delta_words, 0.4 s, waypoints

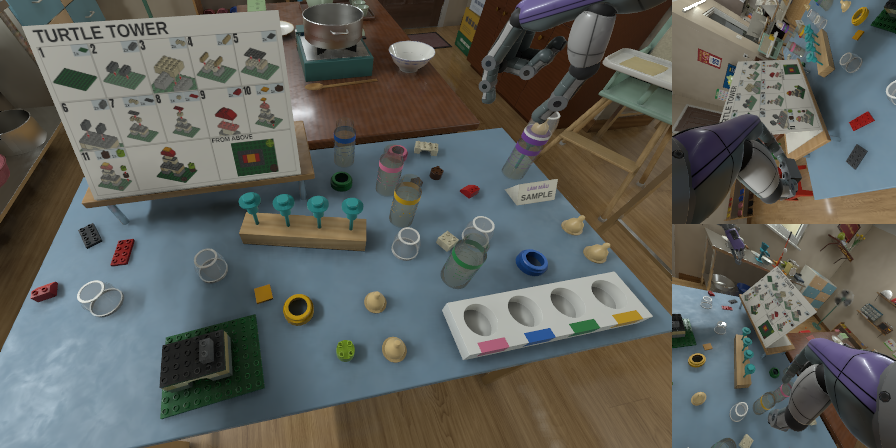R 201 178 313, 0 100 0, -76 0 65, 26, tips 15 18 125, 15 75 126, 6 44 74, -10 40 66. L -600 286 358, -26 86 43, -85 0 -52, 15, tips 15 -26 124, 15 -67 125, 7 -45 63, -10 -42 56. Base. Head 0 52. Camera 1314, 0 79 62, 100 0 0

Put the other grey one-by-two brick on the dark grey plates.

R right 0 tipaway 0 open 1t500500500i500499500m500500500r500500500 L right 1 up 1 away 1 tipaway 0 close 15t501482495i503518495m500500500r500500500 B469434549 E499499
